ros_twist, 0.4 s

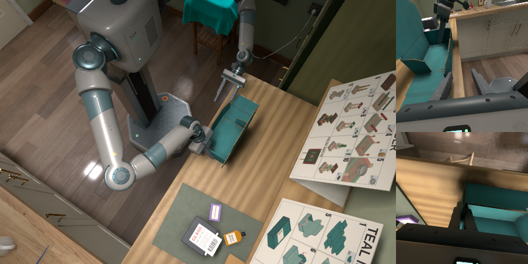R 594 -199 925, 47 -1 -88, 1 100 0, 8. L 488 78 932, -1 -85 -53, -100 1 0, 59. Base. Camera 707 -497 2053, -20 30 -93, 85 52 -1

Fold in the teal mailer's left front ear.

right_twist: {linear: {x: 0.001, y: -0.001, z: -0.001}, angular: {x: 0.00, y: 0.00, z: 0.00}}
right_gripper: {position: 0.000}
left_twist: {linear: {x: 0.069, y: -0.131, z: 0.000}, angular: {x: -0.01, y: 0.01, z: 0.01}}
left_gripper: {position: 0.054}
cmd_vel: {linear: {x: 0.000, y: 0.000}, angular: {z: 0.000}}
